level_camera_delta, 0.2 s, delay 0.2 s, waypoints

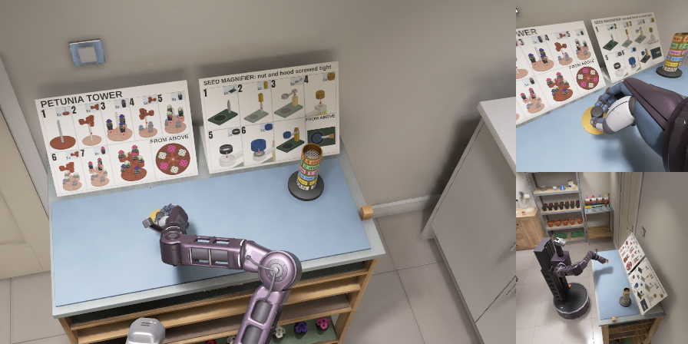R -193 1416 865, -59 69 42, 59 0 81, 16, tips 13 25 104, 19 53 105, 5 53 105, -8 35 47, -18 34 43. Base. Camera 1551, 4 81 58, 100 -5 0

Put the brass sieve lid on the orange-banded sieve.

R596471545500512500485t501512497i499494498m499494498r500500500l501499501 B500500500
